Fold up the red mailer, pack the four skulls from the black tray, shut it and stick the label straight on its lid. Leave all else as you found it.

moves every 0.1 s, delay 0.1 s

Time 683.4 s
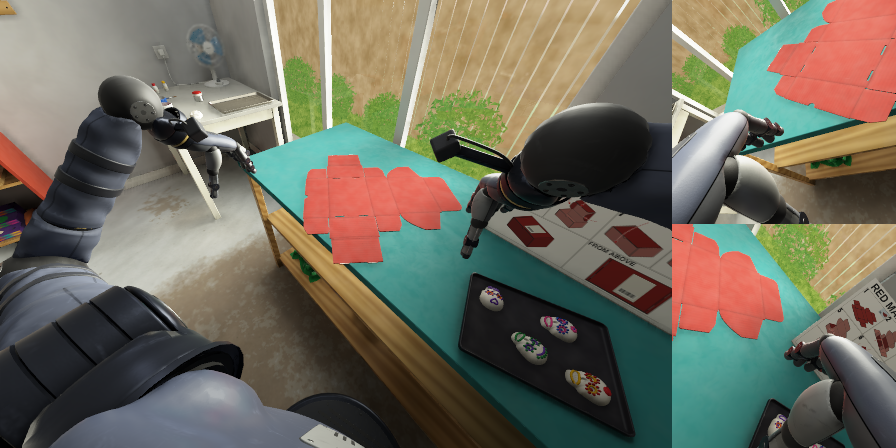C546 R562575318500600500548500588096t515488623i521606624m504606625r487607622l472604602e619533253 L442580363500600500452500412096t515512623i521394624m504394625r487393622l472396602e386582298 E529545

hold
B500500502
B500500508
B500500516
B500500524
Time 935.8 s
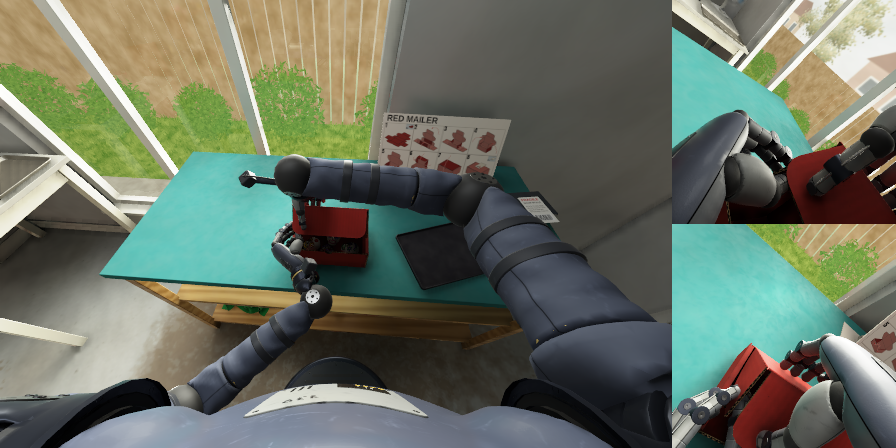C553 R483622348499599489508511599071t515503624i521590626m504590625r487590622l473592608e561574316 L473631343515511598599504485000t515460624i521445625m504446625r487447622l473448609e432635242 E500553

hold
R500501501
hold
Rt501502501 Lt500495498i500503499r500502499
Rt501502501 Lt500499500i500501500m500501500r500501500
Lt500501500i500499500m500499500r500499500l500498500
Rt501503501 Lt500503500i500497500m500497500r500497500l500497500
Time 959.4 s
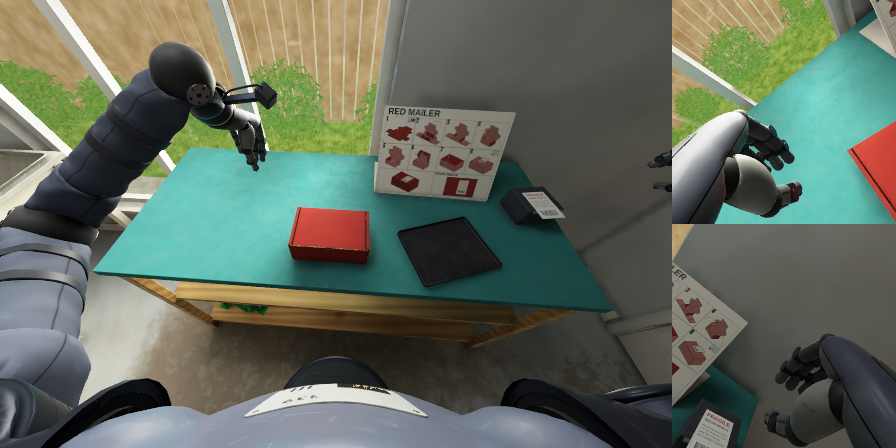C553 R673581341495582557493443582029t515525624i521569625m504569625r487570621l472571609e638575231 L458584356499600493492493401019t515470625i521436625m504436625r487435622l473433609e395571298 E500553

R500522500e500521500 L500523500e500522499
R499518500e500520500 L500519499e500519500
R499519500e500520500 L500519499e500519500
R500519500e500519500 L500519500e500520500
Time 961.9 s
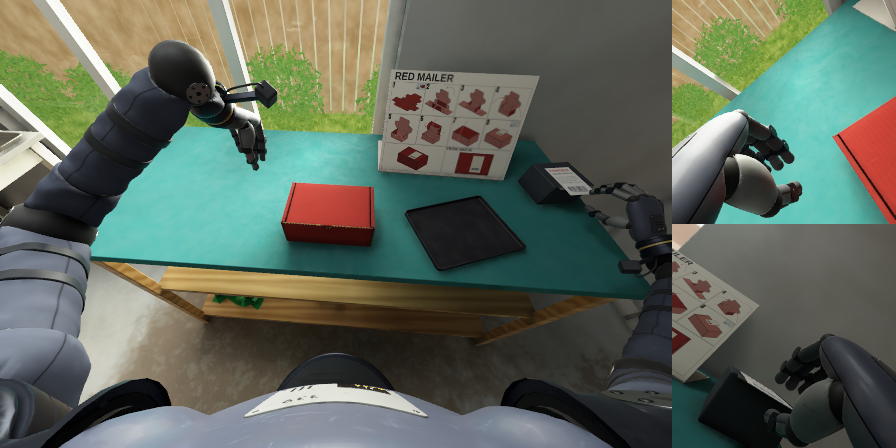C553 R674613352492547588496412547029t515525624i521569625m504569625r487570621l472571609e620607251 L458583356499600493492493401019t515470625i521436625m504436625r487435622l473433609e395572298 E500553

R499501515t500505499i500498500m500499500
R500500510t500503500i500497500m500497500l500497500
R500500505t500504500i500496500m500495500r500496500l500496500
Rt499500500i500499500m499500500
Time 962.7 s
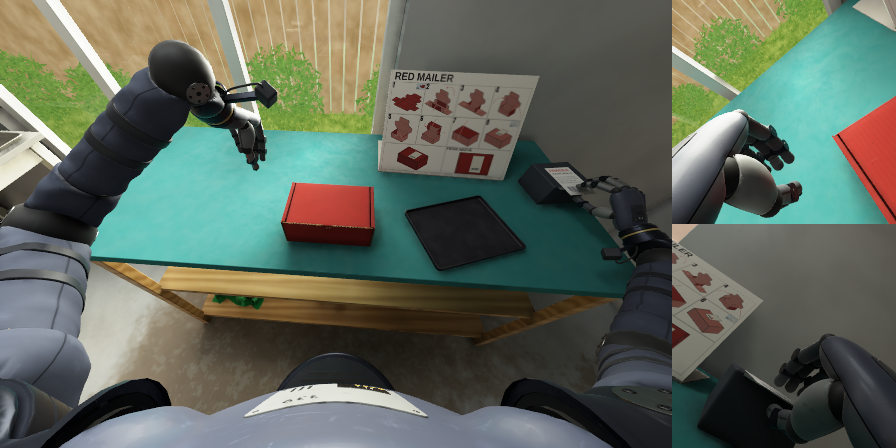C553 R673614360492547588496412547019t515531624i521564625m504566625r487564621l472566609e620604259 L458583356499600493492493401019t515470625i521436625m504436625r487435622l473433609e395572299 E500553

hold
Rt500499500i500501500m500501500
Rt500506499i500497499m500499500
Rt500503500i500496500m500496500r500497500l500497500
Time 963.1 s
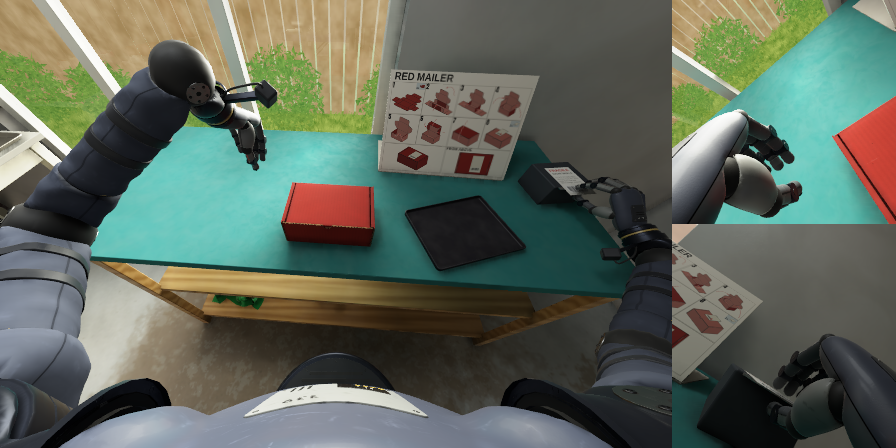C553 R673614360492547588496412547014t515533624i521562626m504562625r487562621l472564609e620604259 L458583356499600493492493401019t515470625i521436625m504436625r487435622l473433609e395572299 E500553

Rt500502500i500498500m500499500
Rt500505498i500496499m500498499l500497500
Rt500499500i500499500m500500501
Rt500503499i500497500m500498500
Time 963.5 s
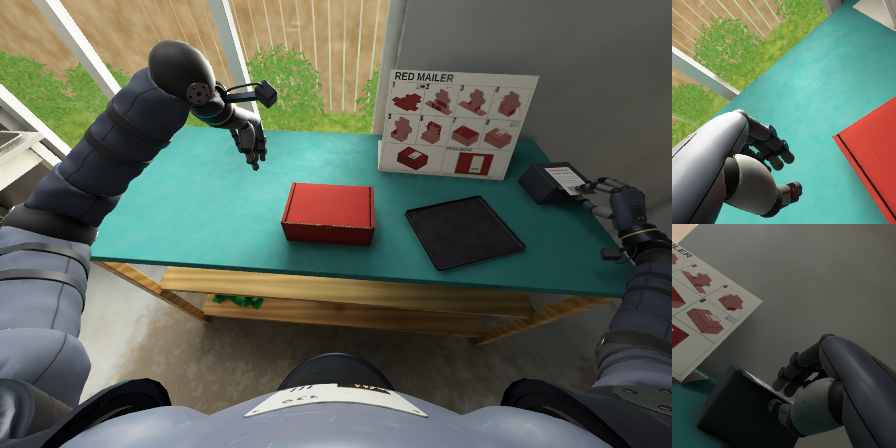C553 R673614360492547588496412547006t515538623i521558625m504561625r487559621l472561609e620604259 L458583356499600493492493401019t515470625i521436625m504436625r487435622l473433609e395572298 E500553

Rt500506498i500496499m500497499
Rt500499501i501500500m500498500
Rt500498501i500499500r500495500l500495500
Rt500501500i500497499m500499500
Rt500506498i499496499m500498499r500500501l500501500
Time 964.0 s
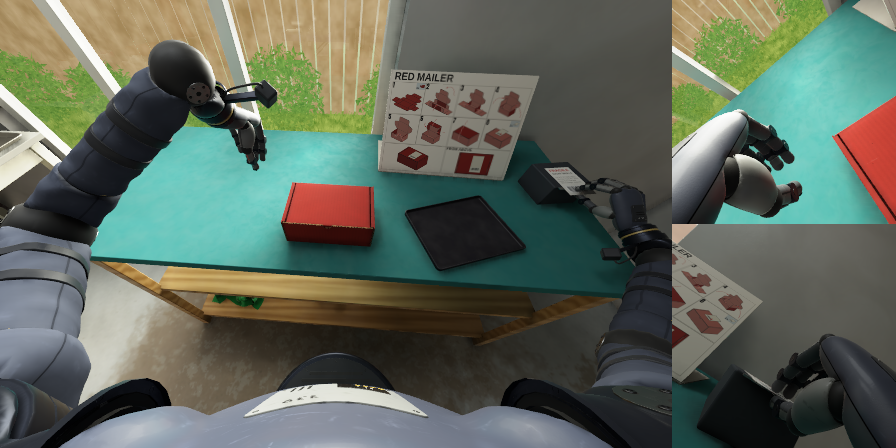C553 R673614360492547588496412547004t515538623i521557625m504558625r487558621l472559609e620604259 L458583356499600493492493401019t515470625i521436625m504436625r487435622l473433609e395572299 E500553

Rt500501501i500501500m500496500r500497500l501496500
Rt500496502r500496500
Rt500496501m500501500r500496500l500497500
Rt500502499i500498500m500501500r501499500
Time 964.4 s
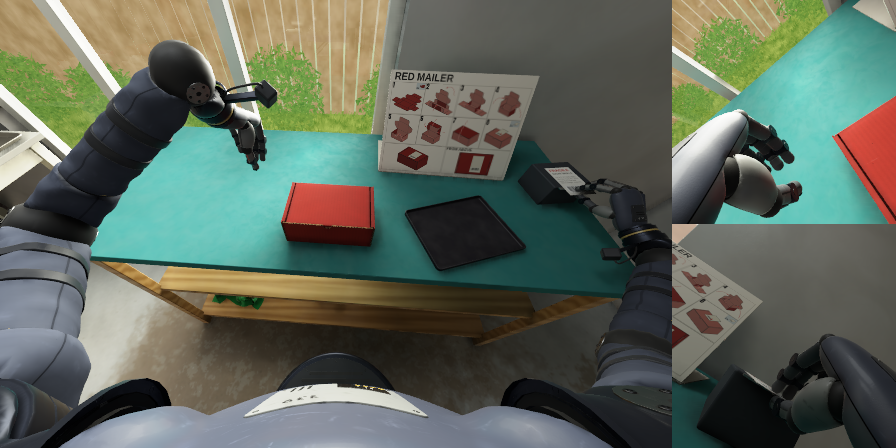C553 R673614360492547588496412547003t515538624i521557625m504556625r487554622l472555610e620604259 L458583356499600493492493401019t515470625i521436625m504436625r487435622l473433609e395572299 E500553

Rt500506498i500497499m500500499r501498499l500501500
Rt500507498i500496499m500498499l500499500
Rr500498499
Rt501505498i500496499
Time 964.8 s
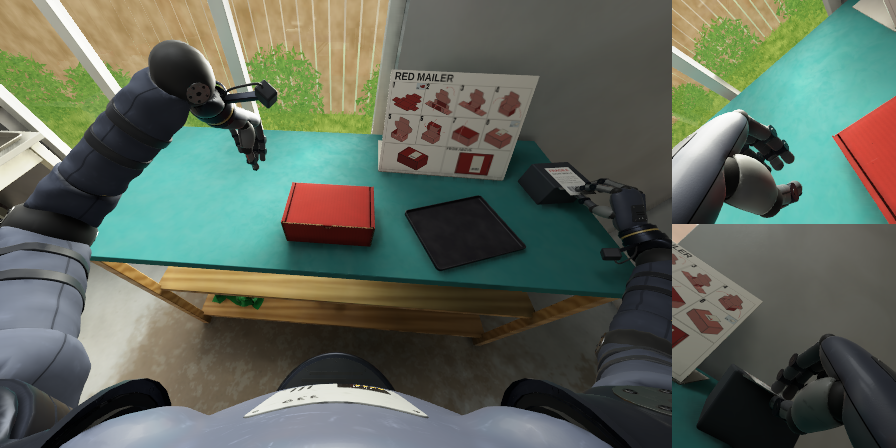C553 R673614360493547588496412547001t515540623i521555625m504556625r488553622l472554609e620604259 L458583356499600493492493401019t515470625i521436625m504436625r487435622l473433609e395572299 E500553

Rt501506498
R500499500t501507498i499495499
R500495499502500500500t501508497m500498499
R500490498504500501500r501497499
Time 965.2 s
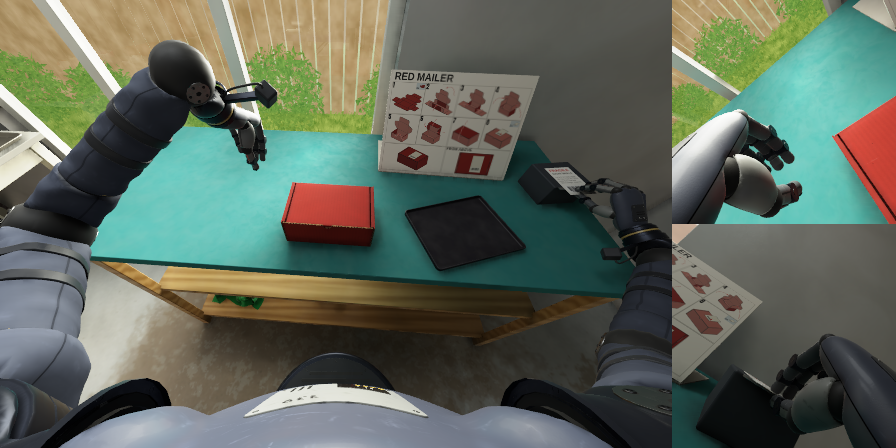C553 R673613360492546588496411546000t515541623i521555625m504556625r487553622l472553609e620604259 L458583356499600493492493401019t515470625i521436625m504436625r487435622l473433609e395572299 E500553

R500486497507500501500i500495498m500498500e495505502
R500482495509500501500t501506498e495505503
R501479493511500501500i500494498r500499500
R501477492514500501500i500495498m500498499
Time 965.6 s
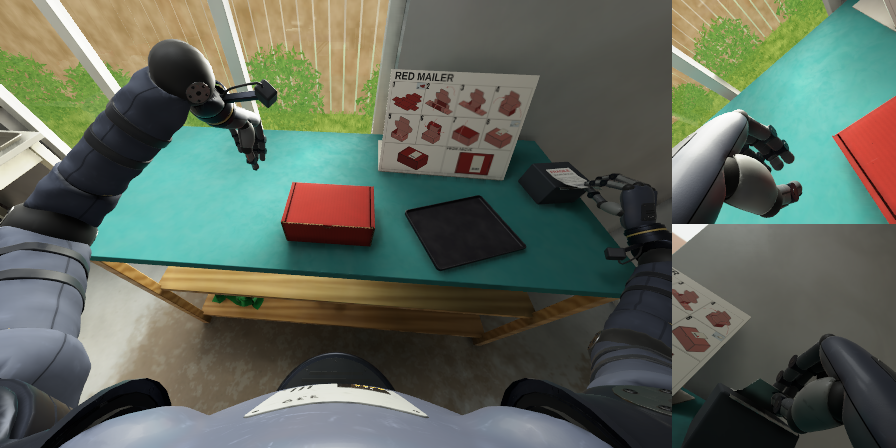C553 R673606359492536593497407536000t515543622i521554625m504555625r488551621l472553609e619606259 L458583356499600493492493401019t515470625i521436625m504436625r487435622l473433609e396572299 E500553

R501476491515500501500l500499500
R501476488514500501500
R501475481512500501500r500499500
R501476477511500501500
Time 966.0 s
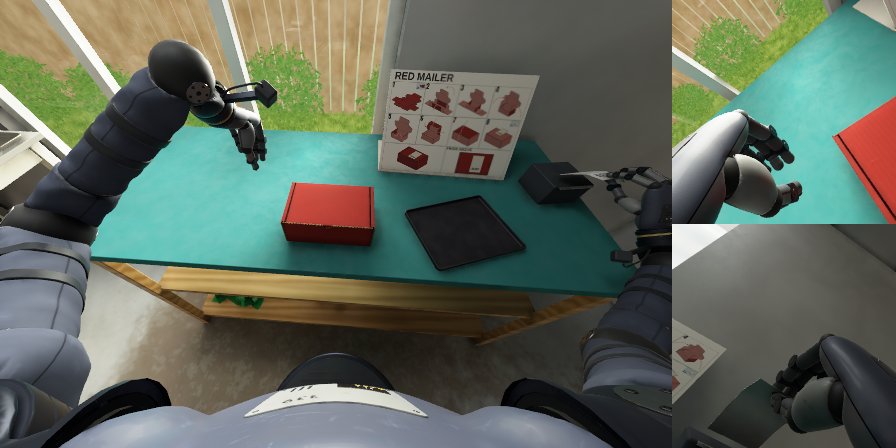C553 R674595354492515598498401515000t515542623i521554625m504555625r488551621l472552609e617607260 L458583356499600493492493401019t515470625i521436625m504436625r487435622l473433609e395572298 E500553

R501485485507500501500
hold
hold
hold
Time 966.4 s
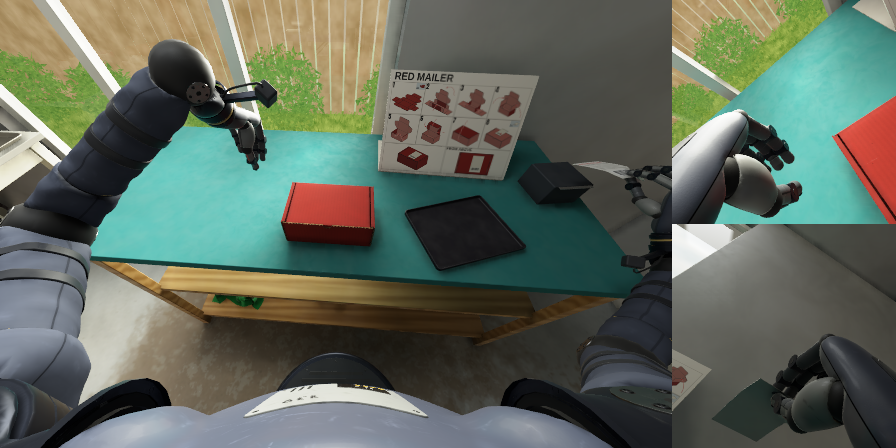C553 R674589349492507599499400507000t515542623i521554625m504555625r488550621l472552609e616609257 L458583356499600493492493401019t515470625i521436625m504436625r487435622l473433609e395572299 E500553

hold
hold
Re505497492
Re510494486
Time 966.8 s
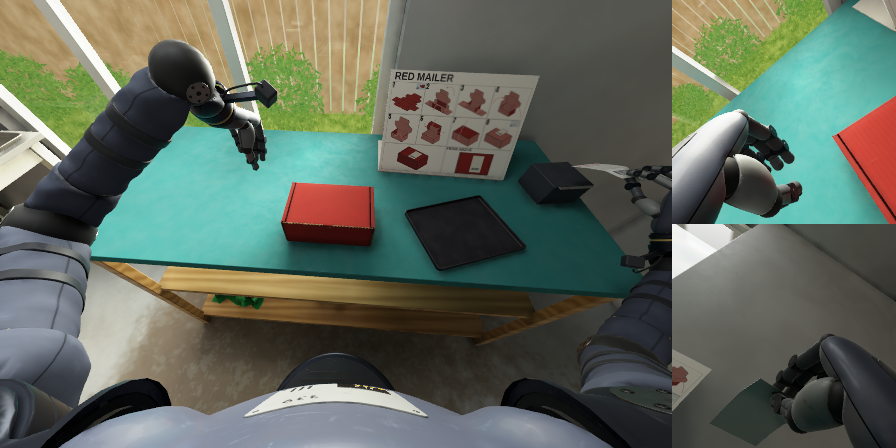C553 R674589349492507599499400507000t515542623i521554625m504555625r488550621l472552609e616609258 L458583356499600493492493401019t515470625i521436625m504436625r487435622l473433609e395572299 E500553

Re511493485
Re510493487
Re510492488
Re510491488
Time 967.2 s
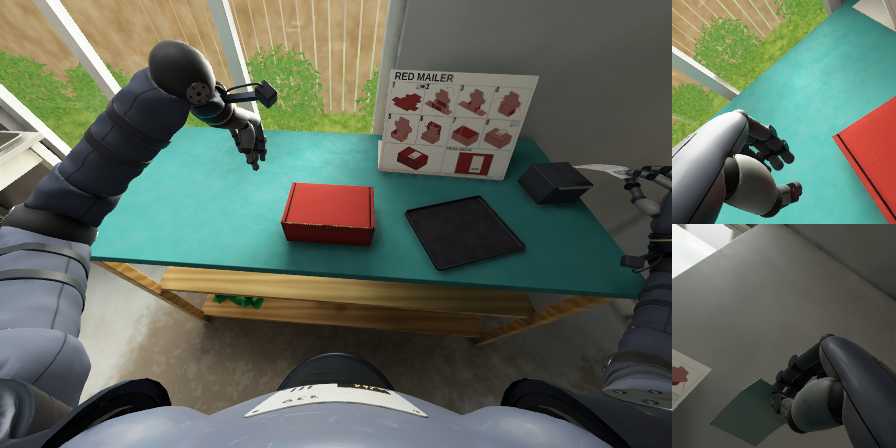C553 R674589349492507599499400507000t515542623i521554625m504555625r488550621l472552609e621607252 L458583356499600493492493401019t515470625i521436625m504436625r487435622l473433609e395572299 E500553

Re510490489
Re510489491
Re510488492
Re510487492
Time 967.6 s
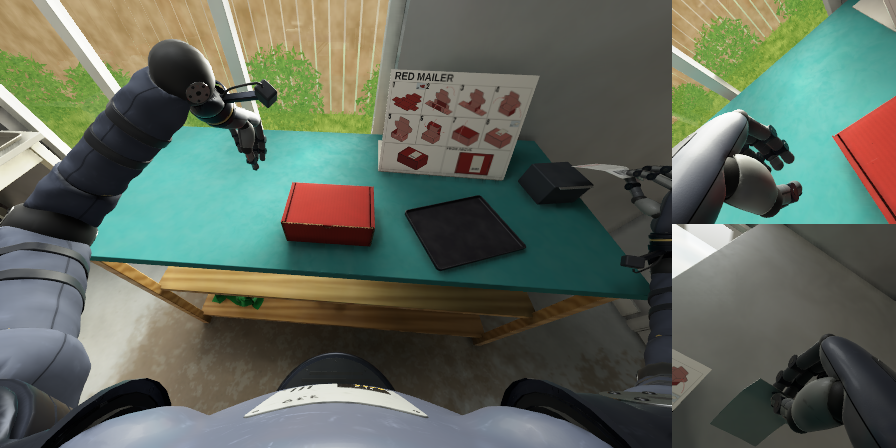C553 R674589349492507599499400507000t515542623i521554625m504555625r488550621l472552609e625602247 L458583356499600493492493401019t515470625i521436625m504436625r487435622l473433609e395572299 E500553

Re509487493
Re509486495
R500500499e509486495
Re508486496
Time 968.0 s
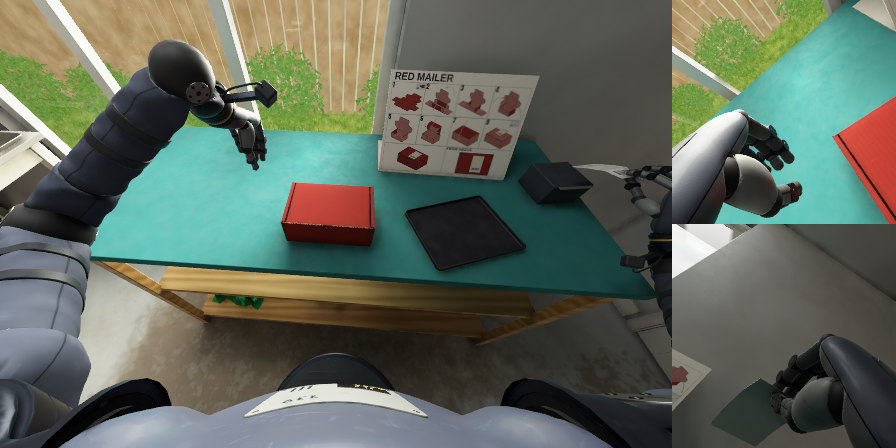C553 R674589349492507599500400507000t515542623i521554625m504555625r488550621l472552609e629596244 L458583356499600493492493401019t515470625i521436625m504436625r487435622l473433609e395572299 E500553

Re508485498
Re508484499
Re507485500
Re506485501
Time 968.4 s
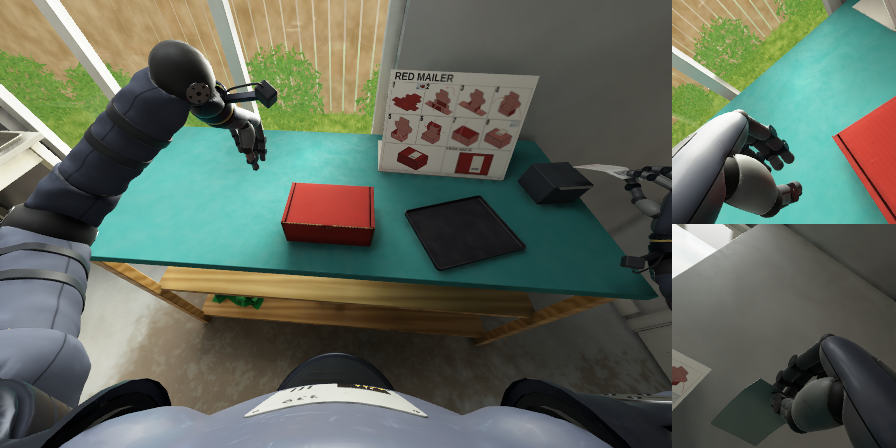C553 R674589349492507599500400507000t515542623i521554625m504555625r488550621l472552609e633590243 L458583356499600493492493401019t515470625i521436625m504436625r487435622l473433609e395572299 E500553

Re506485502
Rt500505499i499494498m501497499e506486502
Re505487503
Re504487504
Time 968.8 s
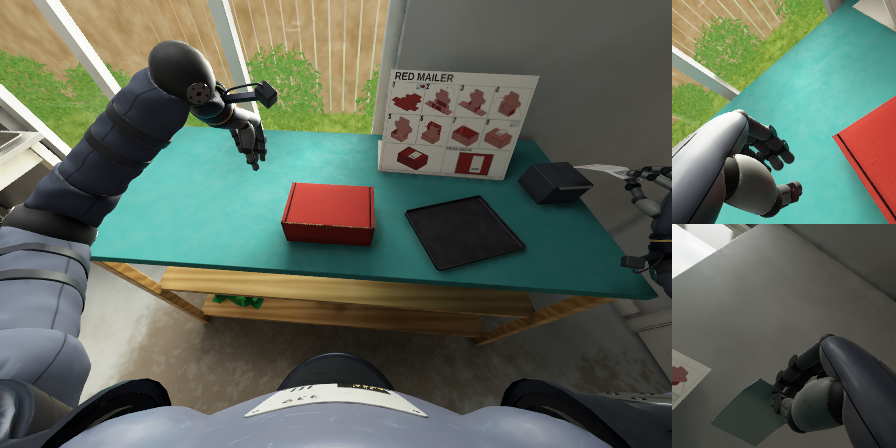C553 R674589349492507599500400507000t515542623i521554625m504555625r488550621l472552609e636583243 L458583356499600493492493401019t515470625i521436625m504436625r487435622l473433609e395572298 E500553

R500499500e504487504
R491499499e505483496 L506501500
R471498495500501500500e509472484 L520503502
R454499492 L531505503
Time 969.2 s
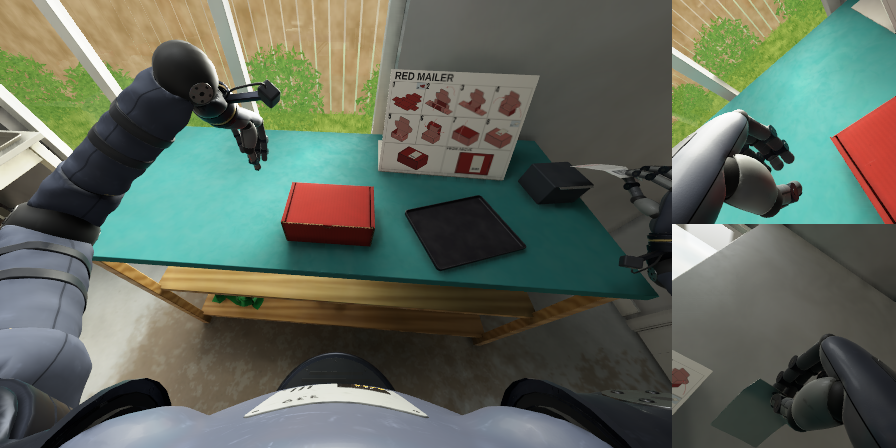C553 R671589348492507599500400507000t515542623i521553625m505554625r488550621l472552609e638577244 L460583356499600493492493401019t515470625i521436625m504436625r487435622l473433609e396572299 E500553

R445500492499502500500 L537506503
R442499492 L539506503
R440499492500501500500 L539506504
R440499491500501500500 L537506504
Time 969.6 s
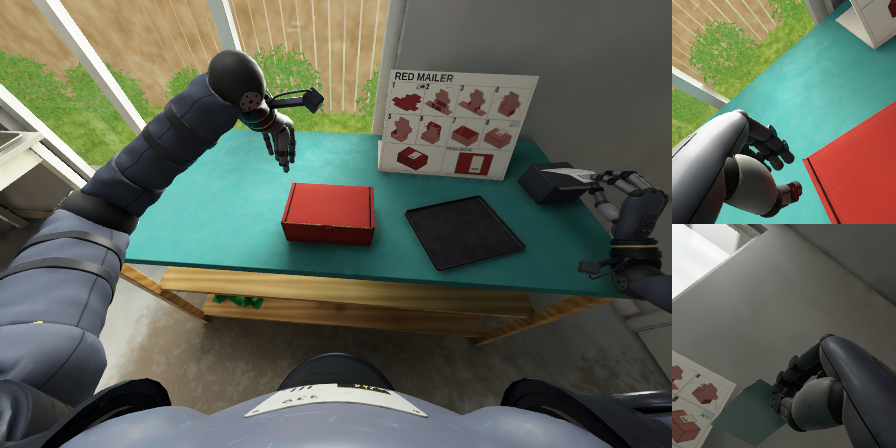C553 R647589344495508600500400508000t515542623i521553625m505554625r488550621l472552609e641559239 L477586358499600493492493401019t515470625i521436625m504436625r487435622l473433609e408573306 E500553

R441498490500501500500 L523504502
R441497491500501499500 L507501500
R439497491500501499500
R439498491500501500500
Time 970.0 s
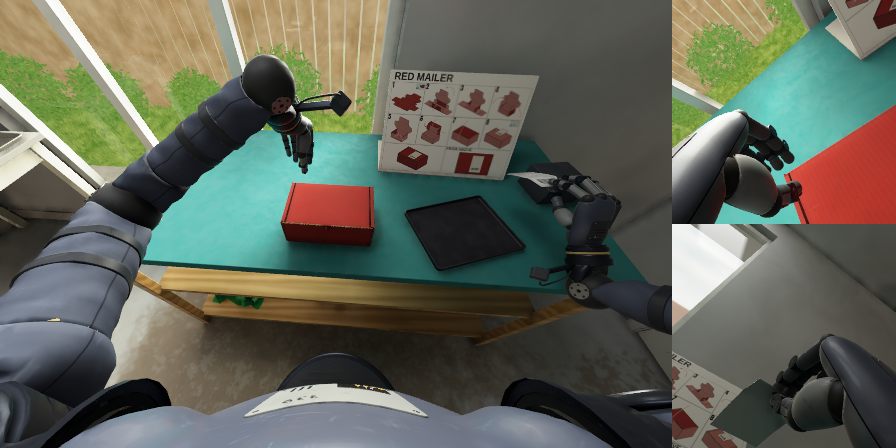C553 R620589340498509600500400509000t515542623i521553625m505554625r488550621l472552609e641553240 L485588359499600493492493401019t515470625i521436625m504436625r487435622l473433609e416574310 E500553

R440498491500501500500
R441498491
R441498491501500500500
R440498491501501500500
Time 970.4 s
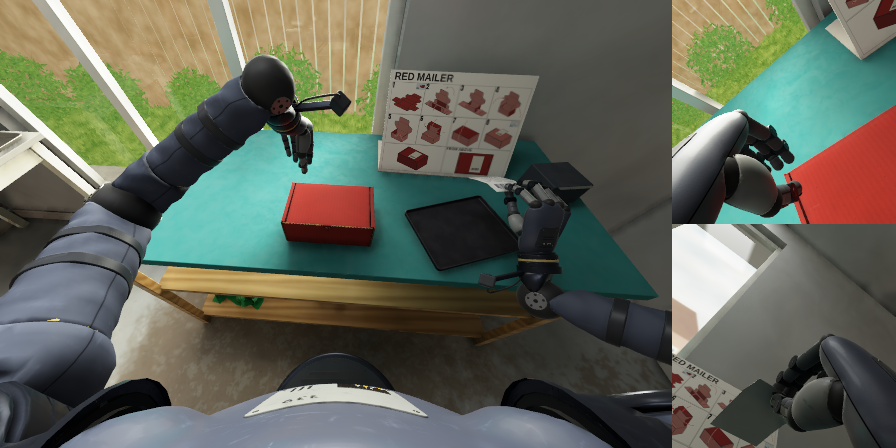C553 R594589336501510600500400510000t515542623i521553625m505554625r488550621l472552609e641564238 L485588359499600493492493401019t515470625i521436625m504436625r487435622l473433609e416574310 E500553

R440498492500501500500
R440498492500501500500e476562502
R440498491
R439498491501500500500
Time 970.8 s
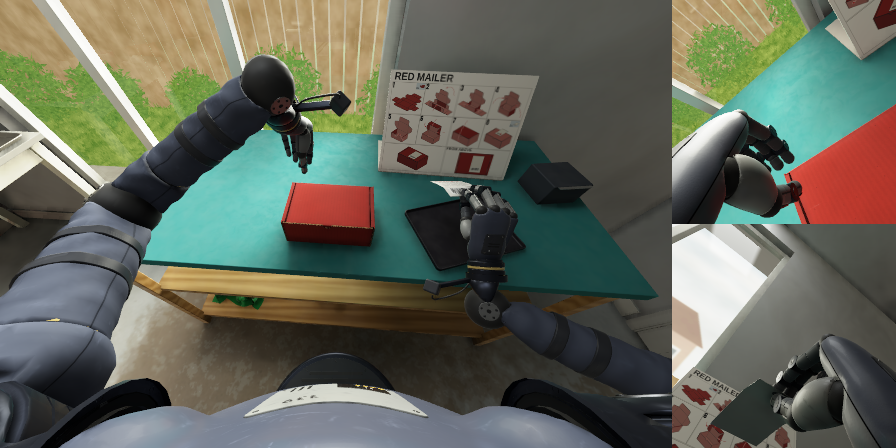C553 R568588332504510599501401510000t515542623i521553625m505554625r488550621l472552609e633590236 L485588359499600493492493401019t515470625i521436625m504436625r487435622l473433609e416574310 E500553

R439498492500501500500
R439498492500501499500
R439498492500501499500e444546513
R440499493500501500500
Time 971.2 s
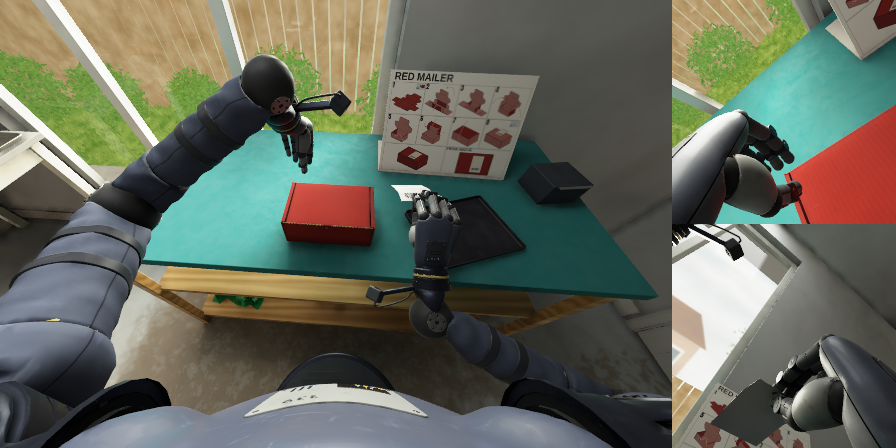C553 R541588328507511599501401511000t515542623i521553625m505554625r488550621l472552609e612617239 L485588359499600493492493401019t515470625i521436625m504436625r487435622l473433609e416574310 E500553

R443500498
R446502503501500500500
R451504510
R456507516e459509521
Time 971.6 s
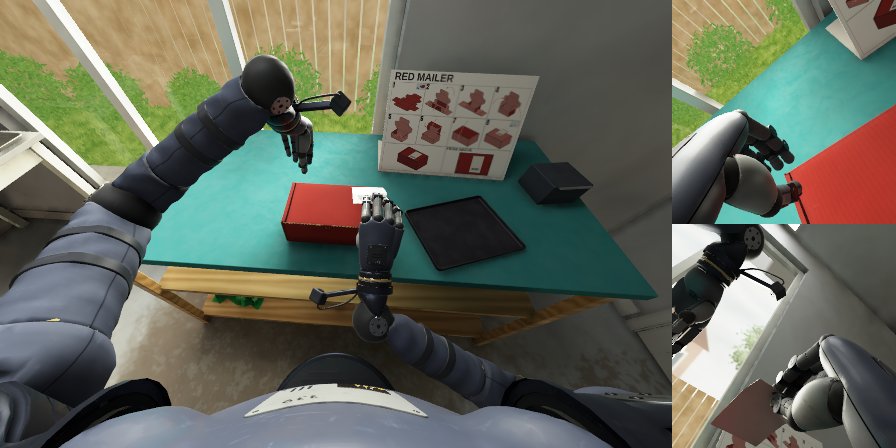C553 R517588328509511599501401511000t515542623i521553625m505554625r488550621l472552609e586632245 L485588359499600493492493401019t515470625i521436625m504436625r487435622l473433609e416574310 E500553

R464510519e470503524
R473512518e479500521
R486515516499499500500e490498514
R497516514498500500500e499498507
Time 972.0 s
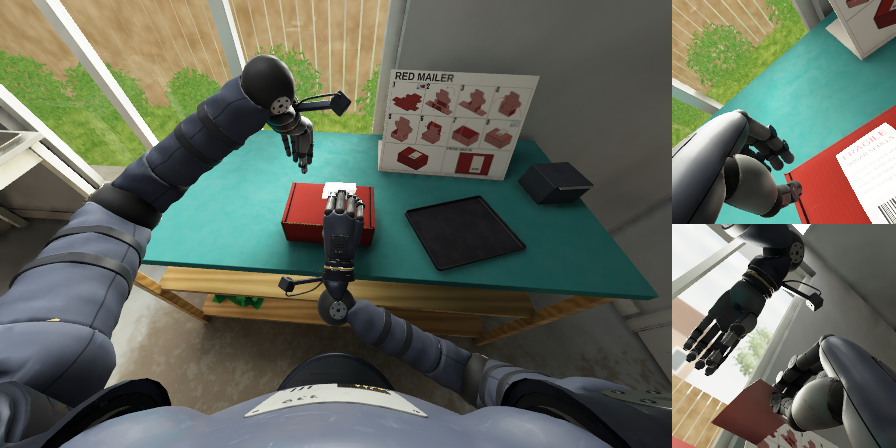C553 R503593336508510599501401510000t515542623i521553625m505554625r488550621l472552609e572634254 L485588359499600493492493401019t515470625i521436625m504436625r487435622l473433609e416574310 E500553

R502511509e501499503
R501504503
hold
hold
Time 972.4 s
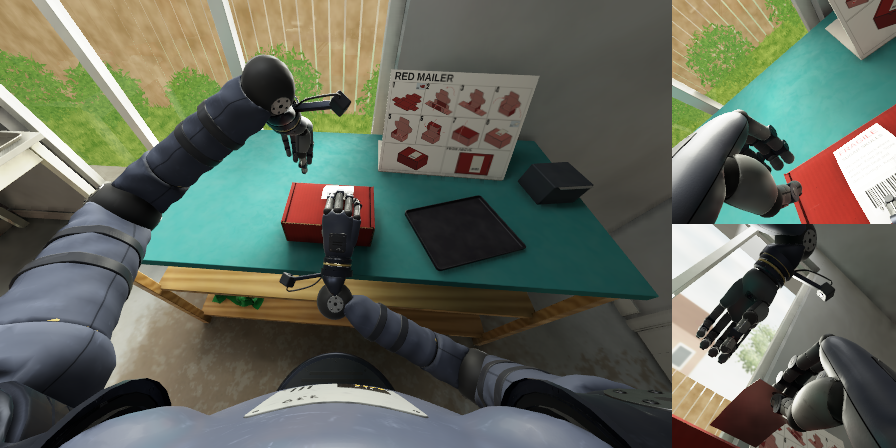C553 R503597339509512599501401512000t515542623i521553625m505554625r488550621l472552609e571633256 L485588359499600493492493401019t515470625i521436625m504436625r487435622l473433609e416574310 E500553

R498504499500501500500 L514505498
R497508499500503500500 L528511497
R498509499t502506498m500497498l500499500 L533513497
R499510499 L531513497
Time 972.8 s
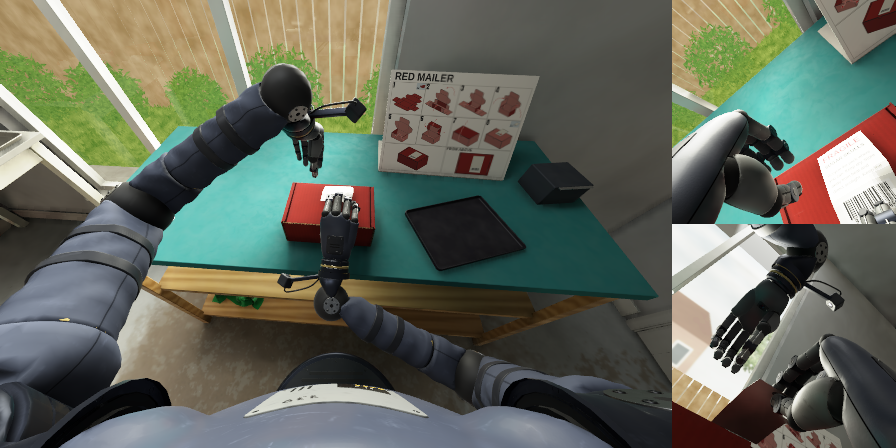C553 R502599339511512599501401512000t515542623i521553625m505554625r488550621l472552609e570634255 L492591358499600493492493401019t515470625i521436625m504436625r487435622l473433609e420575312 E500553

R500509498 L529513496
R500509498 L527514496
R500508497499500500500 L518516497e511504501
R500507497 L508517498
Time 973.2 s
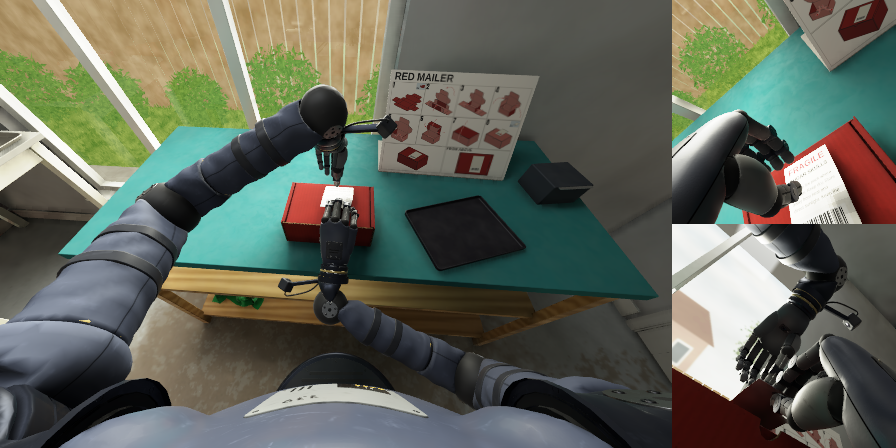C553 R502604338511512599501401512000t516542623i521553625m504554624r488550621l472551609e570634254 L505597356499600493492493401019t515470625i521436625m504436625r487435622l473433609e430577314 E500553

R499506497499501500500 L501518498
R499506497 L499519498
R500503498499500500500 L499515499
R500501499 L501512499
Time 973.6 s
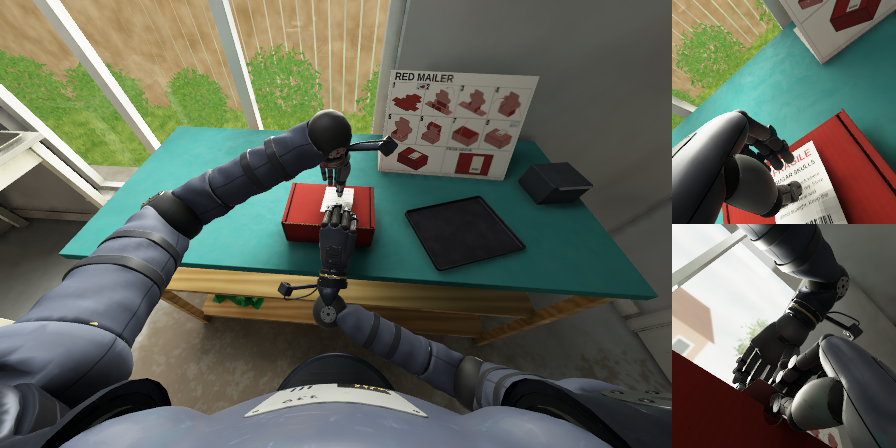C553 R502606337512513598502401513000t516543623i521554625m504554624r488550621l472551609e570634253 L506605356499600493492493401019t515470625i521436625m504436625r487435622l473433609e431581312 E500553

L501510499
L500509500
L499509500
L499511500t500500499
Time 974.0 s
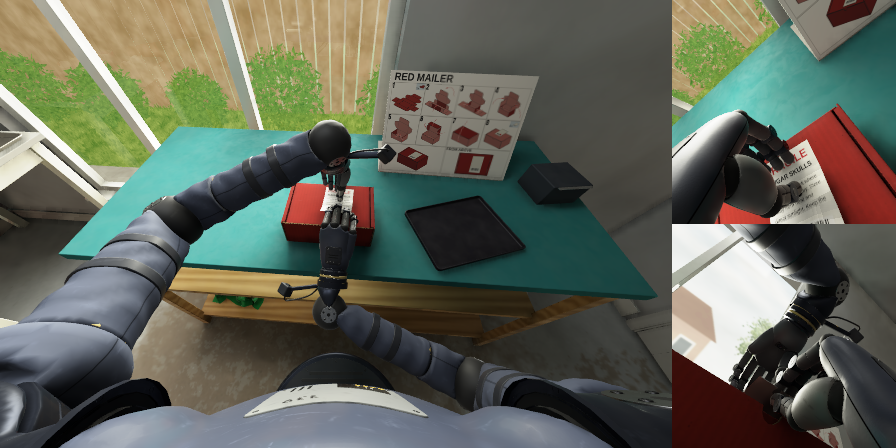C553 R502606337512514598502401514000t516542623i521554625m504554624r488551622l472551609e569634253 L506608356500600493492493401019t515471625i521437625m504436625r487435622l473433609e430583312 E500553

Rt500505498i500493497m500497499r500498499 L500512500i500499501
Lm500499501
Lt500498500
Lt501496500i500498501
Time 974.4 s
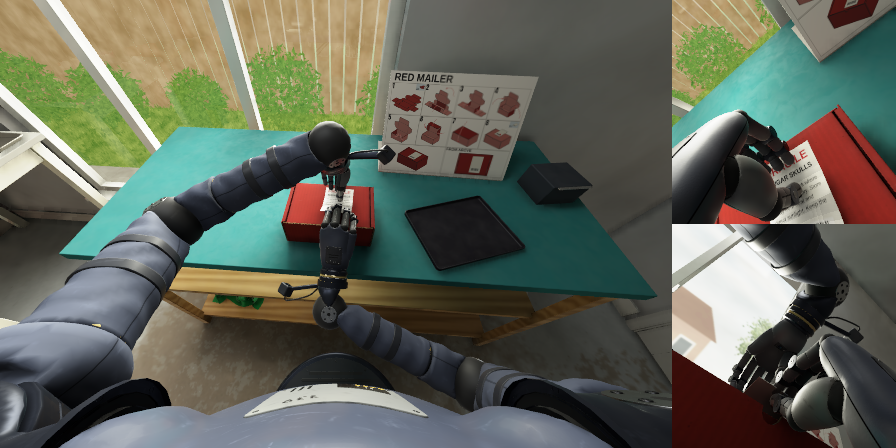C553 R502606337512514598501401514000t516542623i521553625m504554625r488551622l472551609e570634253 L506608356500600494492494400019t515472624i521438625m504437625r487435622l473433609e430584312 E500553

Rt500504498i499495498m500498499 Lt501492499i500501500m500501500
R500500500t500501500i500499500m500499500r500499500 Lt501490497i500503499
R500498500t500499500i500501500m500501500r500501500l500501500 Lt501493499i500502500
R500497501t500498500i500502500m500503500r500503500l500503500 Lt499505501i501496501m500497501
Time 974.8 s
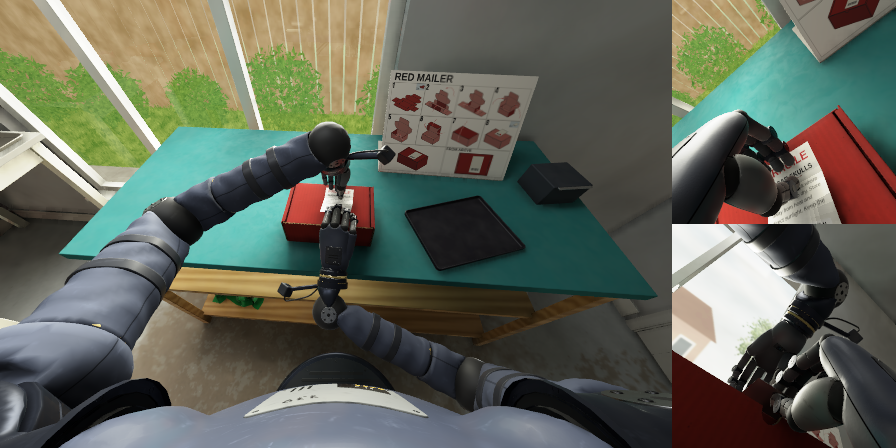C553 R502606336512514598501401514000t516542623i521554625m504554625r488550621l472551609e569634253 L506609357501600495492495400010t516464623i521440624m504439624r487435622l473433609e430584312 E500553

R500497501t500499500i500500499m500501500r500502500l500501500 Li501495502
R500498500t500499500i500501500m500502500r500502500l500502500 Li501494502m500495502
Rt500497500i500504500m500503500r500504500l500503500 Li501494502
Lt500505501i500493502m499495502
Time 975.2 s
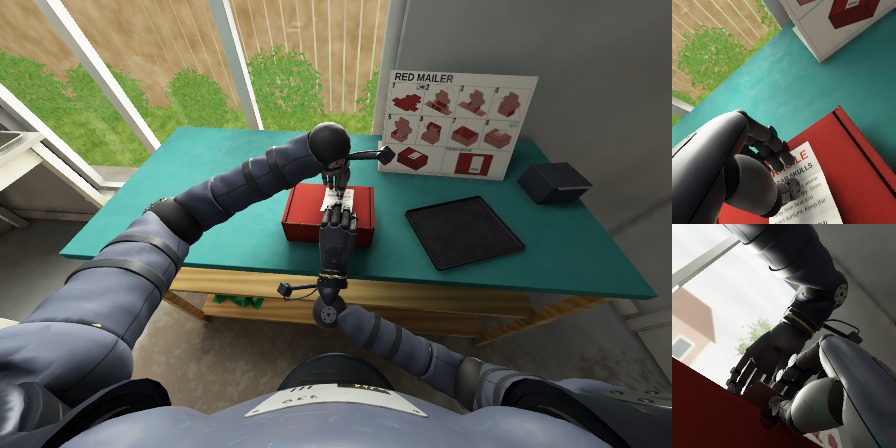C553 R502605337512514598501401514002t516538624i521554625m504556625r488552621l472553609e569634253 L506609356500600495492495400014t515467623i521439624m504438624r487435622l473433609e430584312 E500553

R500501501 L500501501500500500500
Lt500505501i500492502m499495502
Rt501499499 Li501494502
Lt500501500m500497501
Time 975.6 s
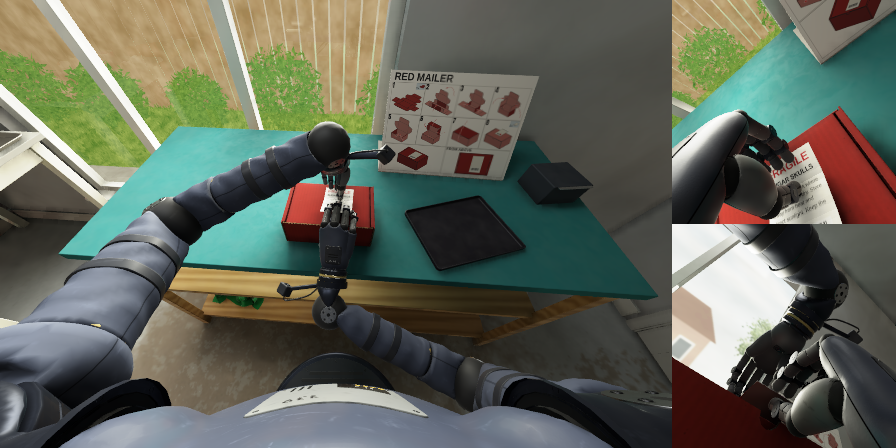C553 R502605336512514598502401514006t516537623i521558625m504559625r488556621l472556609e569634252 L506608356501600496492496400021t515471624i521435625m504435625r487435622l473433609e430584311 E500553

hold
Lt500501501
L500504500i500496501m500499501
R501500500 L500508499498500501500
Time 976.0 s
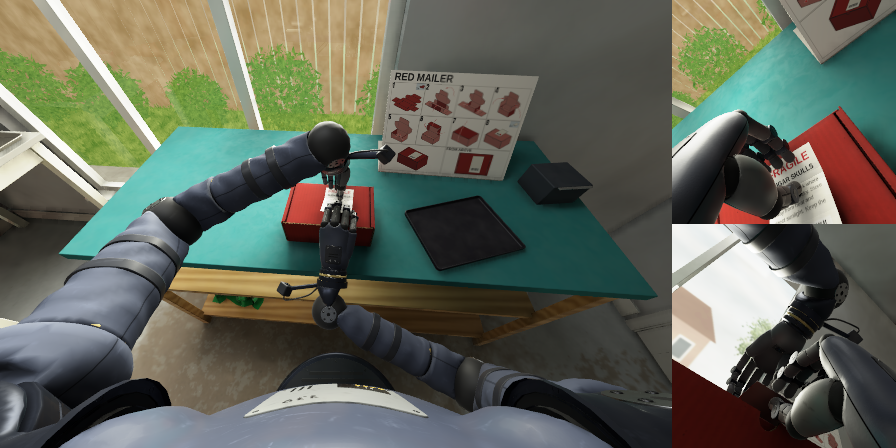C553 R502605336512514598502401514006t516537623i521558625m504559625r488556621l472556609e569634253 L506608356501600496492496400022t515471624i521435626m504434626r487435622l473433609e430584312 E500553

R501500499t500498501 L499512498496500502500m501500500
R500501498t500499501 Li500497500
R500501497 L499513498m501501500
R500501496t499501500 Lm500501500
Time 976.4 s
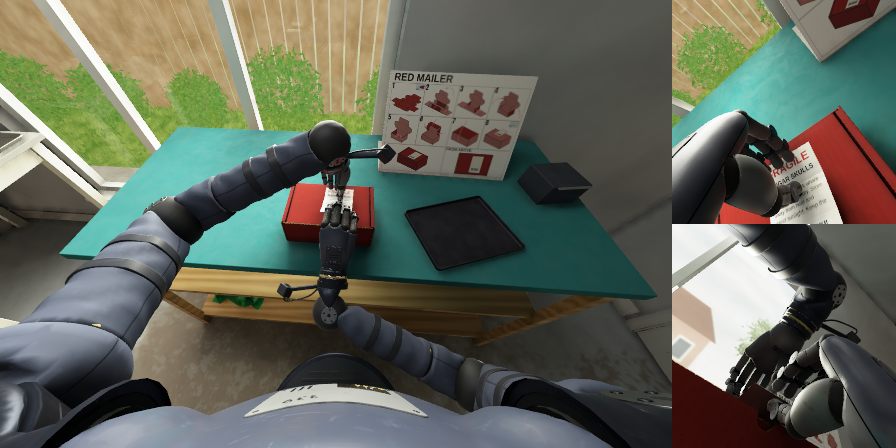C553 R502605336512514598502401514008t517535624i521558625m504559625r488556621l472556609e569635252 L506608357500600494492494400022t515471625i521435625m504434626r487435622l473433609e430584312 E500553

R499501496 Li500498501m500501500
R499501495 Lt500500499
R499500494t498503499
R499500493 Lm500501500
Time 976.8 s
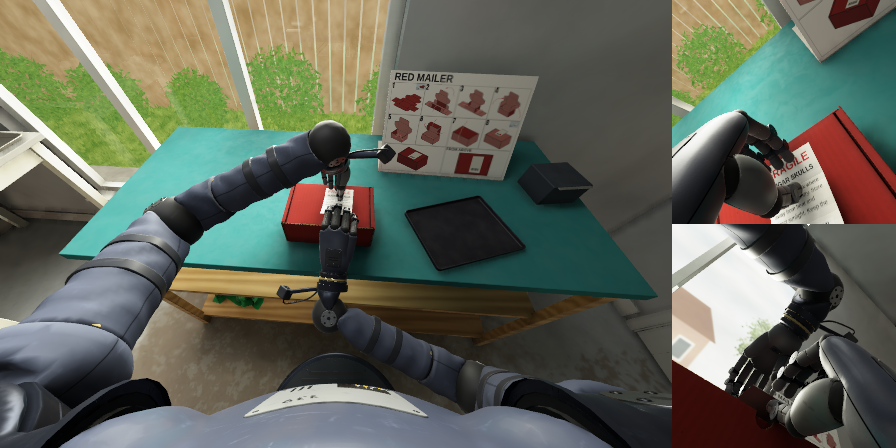C553 R502605334512514598502401514009t516534624i521558625m504559625r488556621l472556609e570635251 L506608356500600494492494400021t515472625i521436625m504436625r487435622l473433609e430584312 E500553

R499500494t499504499 Lt499499500m500500501
Rt500499500i500501500r500505500l500507500 Lt500499500i500496502m499500501
Rt500498501m500501501
Rt500497501i500501501
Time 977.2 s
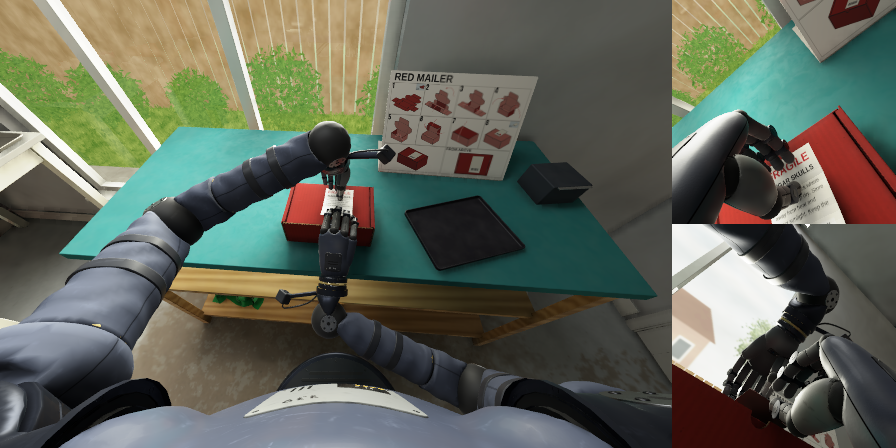C553 R502605332512514598502401514007t515537623i521559625m504559625r488558621l472559609e570635250 L506608357500600495492495400019t515471624i521437625m504437625r487435622l473433609e430584312 E500553

Ri500501501
Rt500498500
hold
R500501503 Lm500499500
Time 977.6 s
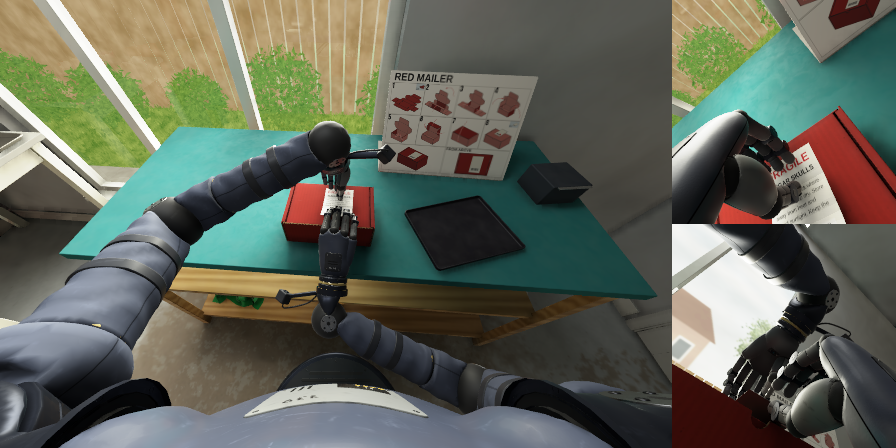C553 R502605333512514598501401514011t515534624i521560626m504560626r488561621l472563609e570635250 L506608357500600495492495400019t515471624i521437625m504437625r487435622l473433609e430584312 E500553

Li500495501m500498500
R500501503
hold
Lm501499501
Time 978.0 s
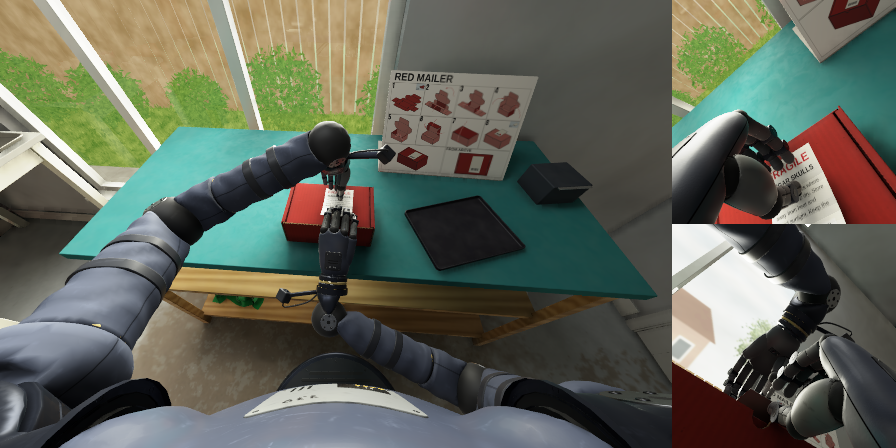C553 R502605333512514598501401514012t515533624i521560626m504560626r488561621l472563609e570635250 L506608357500600495492495400019t515470624i521436625m504436625r487435622l473433609e430584312 E500553

R500501501
R500499496 L499507499i500495502
R500495490499500500500 L499501499
R509494492494499500500 L501499500496500501500
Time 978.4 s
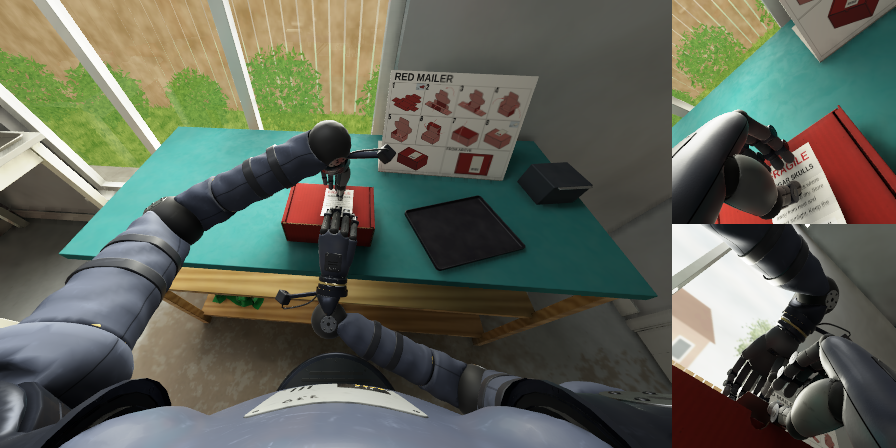C553 R502604331512514598502401514012t515533624i521560626m504560626r488561621l472563609e570635250 L506608356500600494492494401020t515470624i521436626m505435626r487435622l473433609e430584312 E500553

R522496498488498501500e517499487 L505498502493500501500
R532496503484498502500e523497488 L508498502491500501500m499501499e513488506
R535497506482498502500 L510499503490500501500e512482508
R530500508485498501500 L510500503490499501500i500499500e512483507
